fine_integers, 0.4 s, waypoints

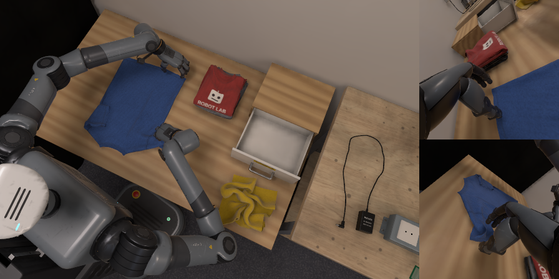R 402 -11 77, -1 3 -100, 9 100 3, 48, tips 17 15 124, 26 79 125, 6 81 125, -15 79 121. L 673 160 72, -2 2 -100, -37 93 3, 64, tips 17 -2 124, 27 -81 125, 6 -83 125, -16 -80 121. Base. Camera 221 -353 1196, 25 18 -95, 58 -81 0
40247,-1088,7660,-1442,-31274,-417,4817,1725,1508,12401,2646,7891,12473,560,8059,12473,-1542,7863,12092,67279,15966,7156,5835,-30686,-449,6381,1700,-184,12421,2666,-8108,12488,560,-8321,12486,-1558,-8031,12080,0,0,0

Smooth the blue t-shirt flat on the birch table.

40157,125,5409,1993,-31240,-724,2780,1726,2381,12400,2547,6800,12478,560,6861,12477,-1480,6774,12095,67776,14887,5297,5070,-30823,-764,5730,1693,18,12424,2583,-7204,12478,560,-7568,12467,-1513,-7188,12083,-2,2,-9
